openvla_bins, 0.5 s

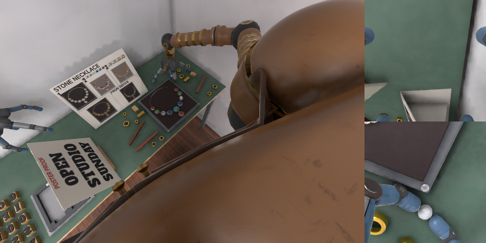R -80 -344 1033, -1 40 92, -39 -85 37, 25, tips 0 -23 162, 146 0 158, 0 22 162, -146 0 157. L -760 37 683, 14 26 96, -99 -4 16, 190, tips 0 105 179, 105 0 179, 0 -105 179, -105 0 179. Base. Camera 811, 0 -40 -92

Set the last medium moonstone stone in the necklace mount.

128 129 129 128 128 128 23 128 132 128 128 128 128 128 124 128 128 128 128 128 128 128 128 128 128 248 128 128 128 128 128 128 128 128 128 128 128 128 128 128 128
